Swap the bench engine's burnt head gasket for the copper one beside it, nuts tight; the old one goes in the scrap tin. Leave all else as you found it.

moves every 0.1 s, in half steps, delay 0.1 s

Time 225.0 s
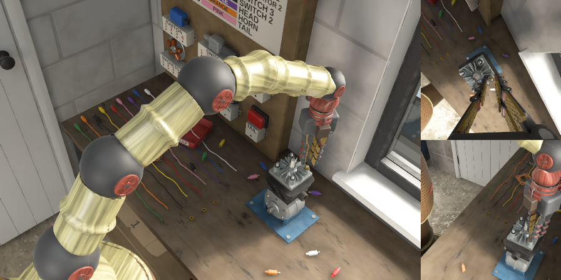C547 R577757473500600500598500520019e501643416

hold
R497508499500502500500
R497520497500504500500
R497526497
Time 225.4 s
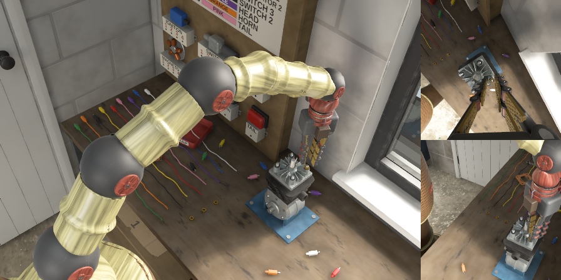C547 R577759473500600500598500519019e501644416

R497522499
R497512499
hold
hold
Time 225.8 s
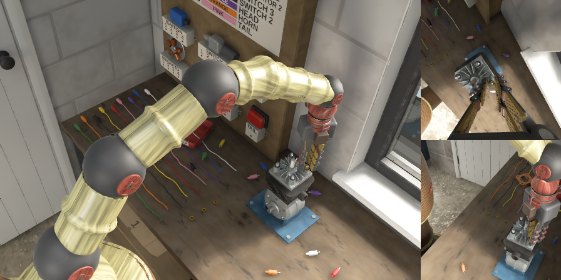C547 R577764473500600500598500518019e502646417

R497496497500500500481
hold
R497496499
hold
hold
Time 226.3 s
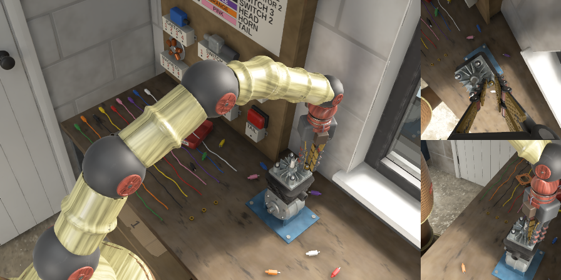C547 R577764473500600500598500518019e503646417

hold
hold
hold
hold
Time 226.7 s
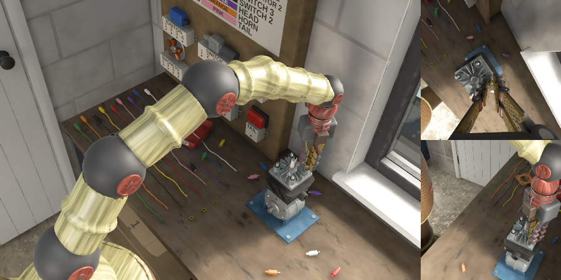C547 R577764473500600500598500518012e502646417

hold
R495496498500492500500
R495496498502482499500
R495496498500470500500
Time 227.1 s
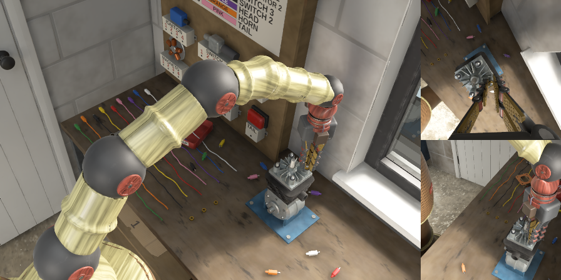C547 R577764473500600500598500520012e502646417

R495496498500462500500
R494496496500450500500
R494496496500442500500
R495496498500460500500
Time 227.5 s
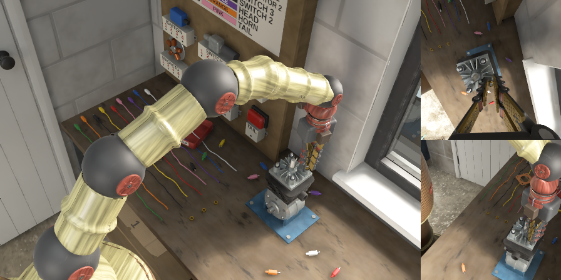C547 R577764473500600500588500547012e502646417

R495496498
hold
hold
R494496496500456500500
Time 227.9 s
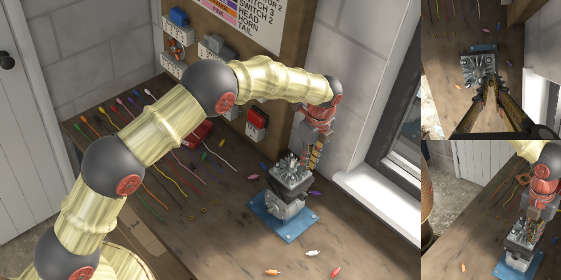C547 R577764473500600500579500562012e502645417

R494496494499410498500
R494496494501394497500
R496496493500394500500
R496496493500394500500
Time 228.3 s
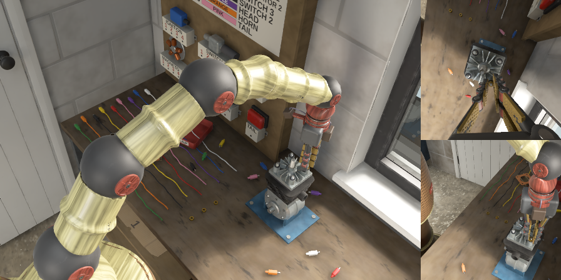C547 R576764472501600500536499593012e501645416

R497496492500394500500
R497496492499394498500
R498496494499392498500
R500496494499392498500
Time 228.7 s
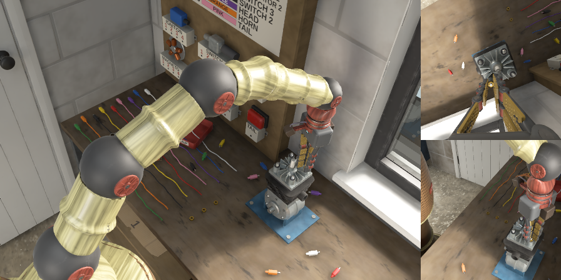C547 R576764471500600501458500591012e501644415

R500496494499394498500
R501496496499394498500
R501496497499394498500
R501496497499394498500
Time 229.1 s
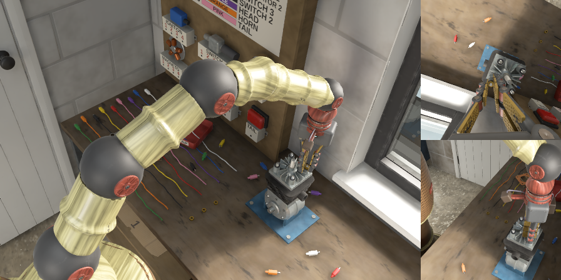C547 R577764470500600501405500532012e502644415

R501496497499392498500
R500496500499392498500
R500496500499394498500
R500496500501394497500
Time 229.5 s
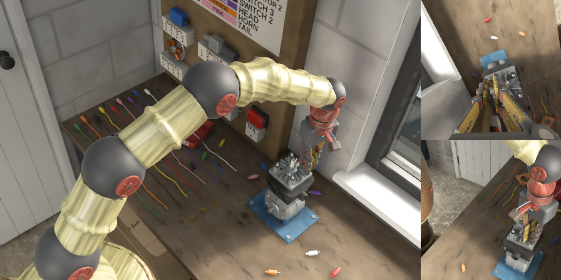C547 R578764471500600500417500445012e503646415

R499496503501392497500
R499496503499392498500
R497496503499394498500
R497496503502394499500
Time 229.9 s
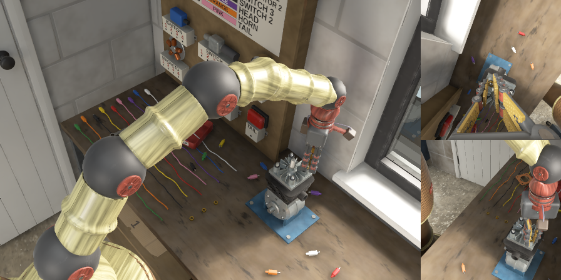C547 R579764471500600500473500404012e503646416

R494496502502400499510
R496496499500436500508
R496496499500474500500
R495496498500496500500
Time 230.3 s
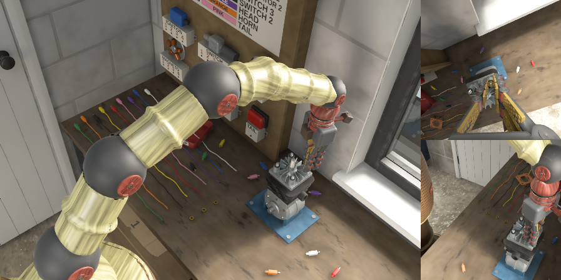C547 R579764472500600500538500408012e503646416

R495496498500512500500
R492496496500552500500
R490496495500594500500
R492496496500612500500
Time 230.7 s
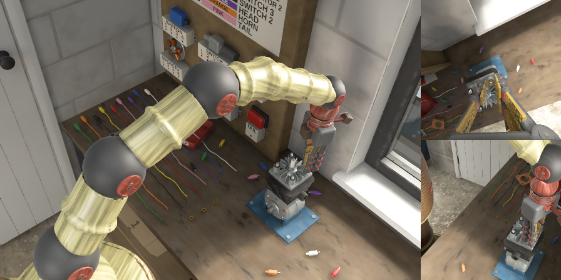C547 R578764472500600500525500403020e503646416

R497494497500614500500
R497496499500616500500
R497496499500616500500
R497496499501614502500
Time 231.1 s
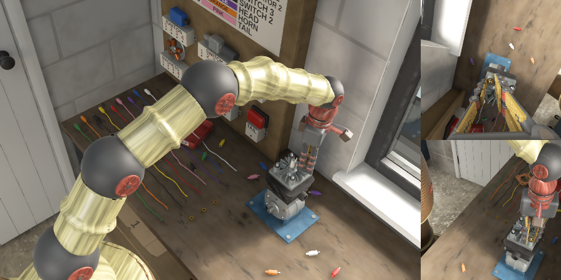C547 R578764472500600500434500425020e502645416

R497496499501614502500
R497496497500616500500
R497496497500616500500
R497496499500616500500
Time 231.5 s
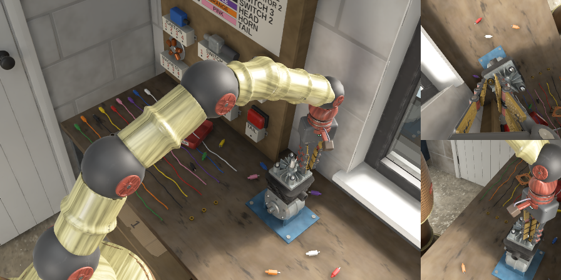C547 R578764472500600500400500502020e502645416

R497496499499616503500
R497496499501614502500
R497496499500614500500
R495494498500616500500
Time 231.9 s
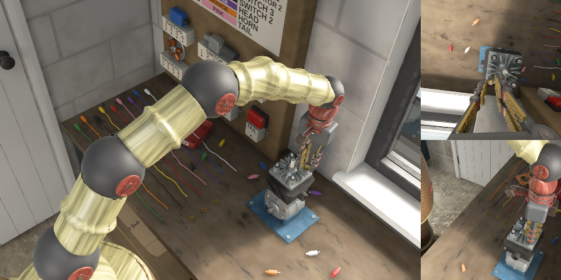C547 R578764472500600500429500571020e502646416

R495496498501616502500
R497496497501616502500
R499496498500614500500
R497496499500614500500
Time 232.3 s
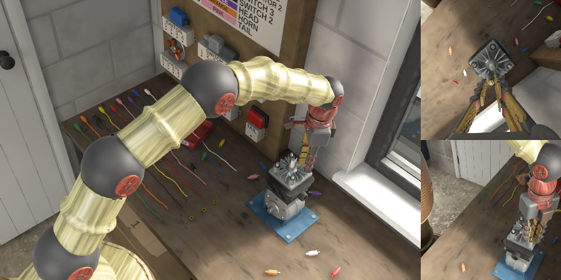C547 R577764472500600500509500600020e502645416

R496496499501616502500
R497496499501616502500
R497496499500616500487
R497496497500614500500
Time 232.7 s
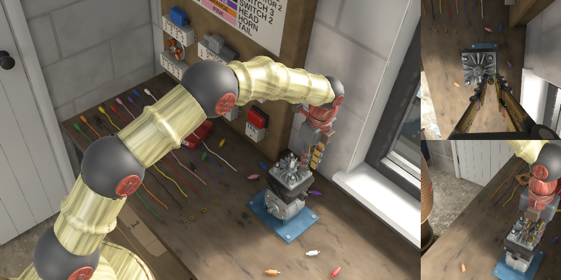C547 R578764472500600500582500557020e502645416

R497496497500606500500
R497496499500568500500
hold
hold
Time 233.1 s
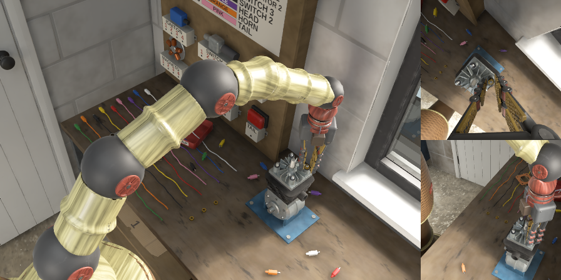C547 R578764472500600500599500489019e502645416

R497496497500500500500
hold
hold
R497496497500450500500
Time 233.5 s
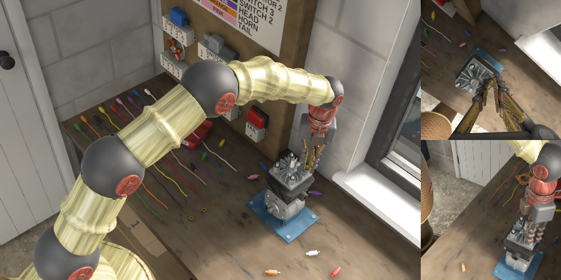C547 R578764472500600500599500487012e502645416

R497496497500402500500
R497496497499386498500
R497496499501386497500
R497496499500386500500
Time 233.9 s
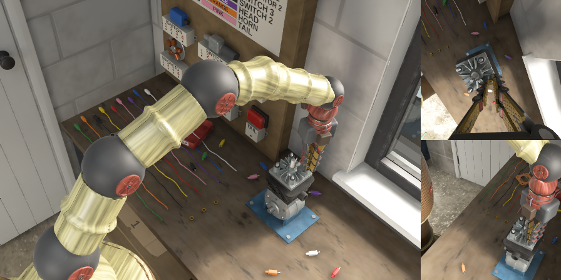C547 R578764472500600500590500544011e502645416

R497496499500384500500
R497496499501384497500
R497496499501386497500
R497496499499386498500
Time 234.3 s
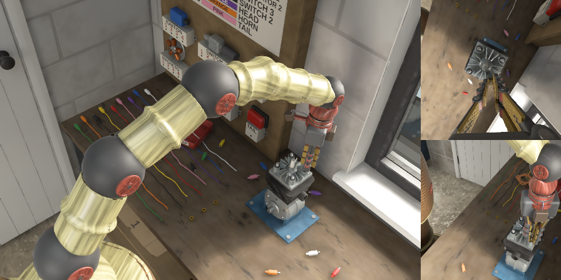C547 R578764472500600500524500597011e502645416

R496496499500384500500
R496496499500384500500
R495496498499384498500
R495496498501384497500
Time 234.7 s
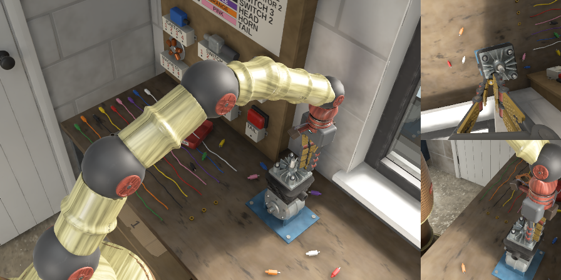C547 R578764472500600500442500581011e502645416

R495496498500384500500
R495496498500386500500
R495496498500386500500
R495496498499384498500
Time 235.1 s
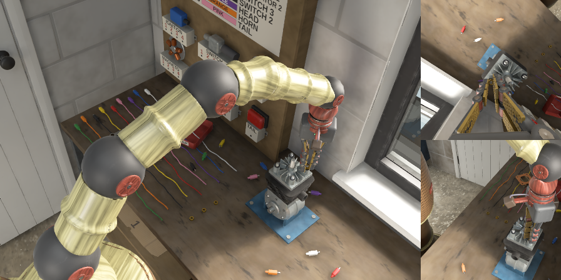C547 R578764472500600500400500507011e502645416

R495496498499384498500
R495496498500384500500
R495496498500386500500
R495496498500386500500
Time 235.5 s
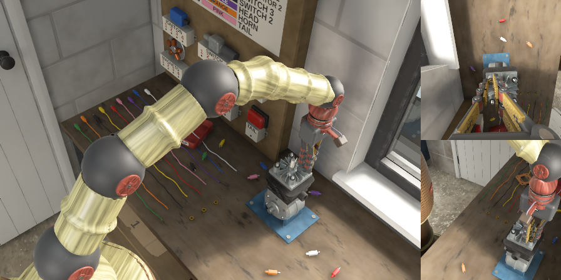C547 R578764472500600500431500428011e502645416

R495496498499384498500
R495496498501384497500
R497496497500392500510
R497496497500432500509
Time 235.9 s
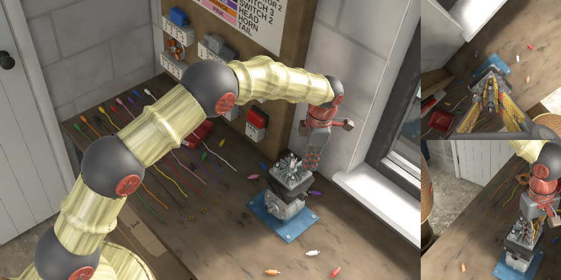C547 R578763472501600500510500401011e502645416

R497496497500474500500
hold
R497496497500510500500
R497496499500552500500
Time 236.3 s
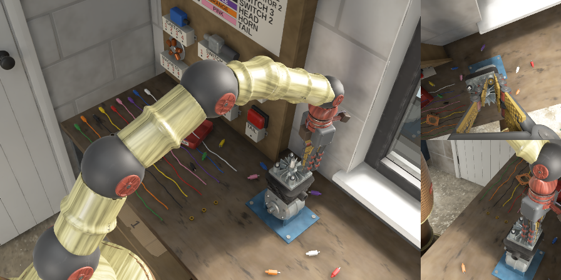C547 R577763472500600500540500409021e502645416

R497496499500594500500
R497496499500612500500
R497496499500614500500
R497496499500616500500
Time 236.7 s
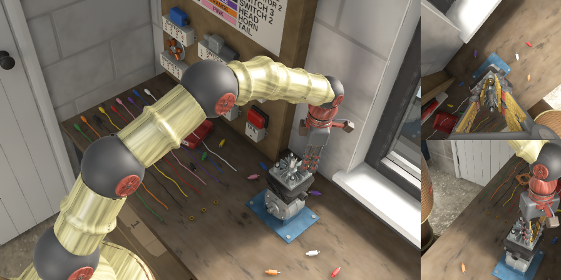C547 R578763472500600500483500401020e502645416

R497496499501616502500
R497496499501614502500
R497496497500614500500
R497496497500616500500
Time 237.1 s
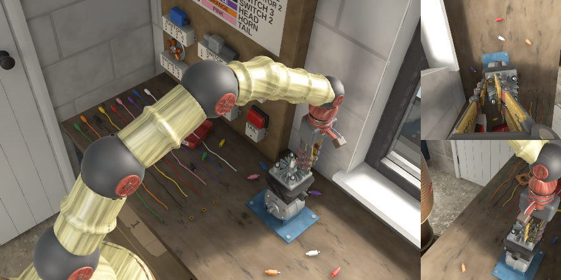C547 R578764472500600500414500450020e502645416

R497494499500616500500
R497496499501616502500
R497496499501616502500
R497496497499614503500
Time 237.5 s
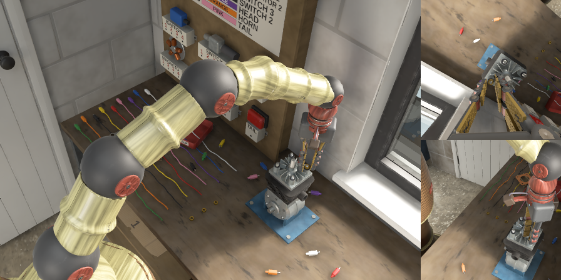C547 R578763472500600500406500534020e502645416

R497496497498614501500
R496496499500616500500
R496496499500616500500
R497496499500616500500
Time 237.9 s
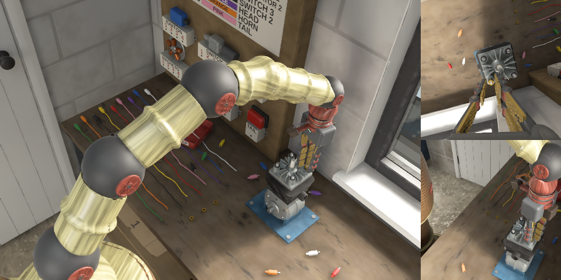C547 R578763472500600500466500594020e502645416

R497496499501616502500
R497496499501614502500
R497496497500614500500
R497496497500616500500
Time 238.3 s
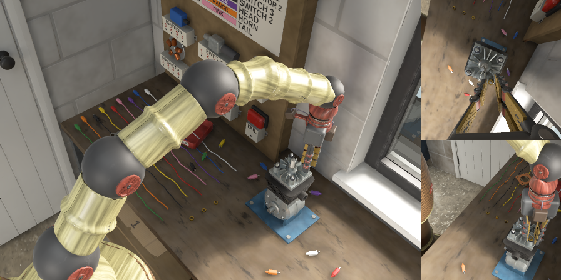C547 R578763472500600500550500587020e503646416

R497494499500616500487
R497496499500614500500
R497496499500606500500
R497496497500568500500
